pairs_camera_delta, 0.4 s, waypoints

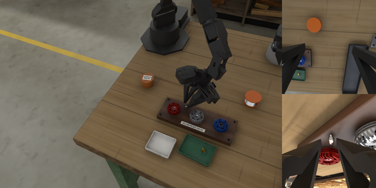R 158 30 817, -38 70 60, 36 71 -60, 21. L 405 -74 635, 10 56 82, 88 34 -34, 66. Camera 1557, -10 -62 -78

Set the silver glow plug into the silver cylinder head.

R: position x=+8 y=+1 z=-1 rotation rx=-9.9 ry=-18.8 rz=+16.9 | L: position x=+0 y=+0 z=+0
